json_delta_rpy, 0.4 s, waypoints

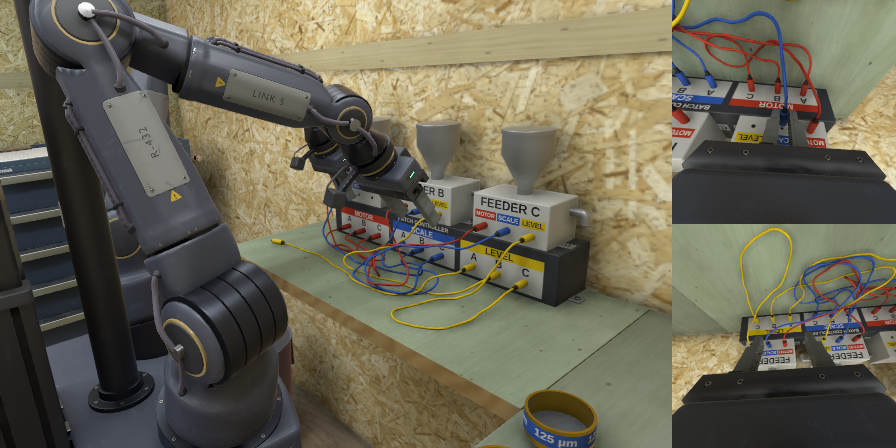R 425 -146 956, 64 0 -76, -1 100 0, 59. L 562 211 905, 42 0 -91, -2 100 0, 12. Base. Camera -126 -678 1180, 56 77 -30, 80 -60 -5

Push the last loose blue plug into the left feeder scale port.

{"right": {"position": {"x": 0.1, "y": 0.1, "z": 0.0}}, "left": {"position": {"x": 12.3, "y": 0.0, "z": 1.1}, "rotation": {"roll": 0.0, "pitch": -0.3, "yaw": 0.0}, "grip": 0.00}}
